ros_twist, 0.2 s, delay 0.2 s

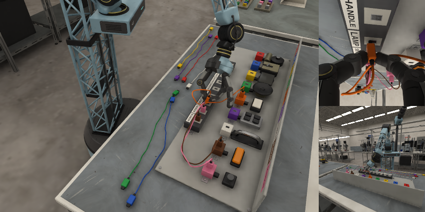R 596 -394 86, -19 -57 -80, 96 -28 -3, 6, tips 0 -17 174, 30 95 176, 0 13 176, -30 95 176. Base. Camera 528 -1200 773, -13 71 -69, 98 18 0

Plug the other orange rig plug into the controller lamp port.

twist: {linear: {x: 0.001, y: 0.000, z: -0.004}, angular: {x: 0.00, y: 0.00, z: 0.00}}
gripper: {position: 0.000}
thumb: {thumb_x: 0.000, thumb_y: 0.000, thumb_z: 0.000}
index: {index_x: 0.000, index_y: 0.000, index_z: 0.000}
middle: {middle_x: 0.000, middle_y: 0.000, middle_z: 0.000}
ring: {ring_x: 0.000, ring_y: 0.000, ring_z: 0.000}
cmd_vel: {linear: {x: 0.000, y: 0.000}, angular: {z: 0.00}}
